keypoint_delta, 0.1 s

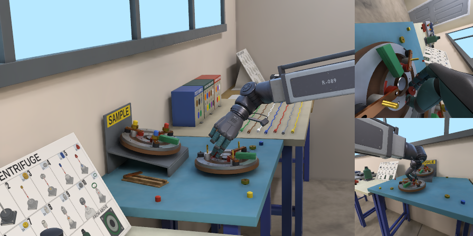R 113 460 1593, -52 83 18, -33 0 -94, 19, tips 15 30 122, 23 64 123, 7 64 123, -8 31 78, -18 32 71. Base. Camera 1369, -1 21 98, 100 4 0

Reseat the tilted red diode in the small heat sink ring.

R500500500495500485505500515t500502500i500496499m500497500r499500500l501501500 B500500500
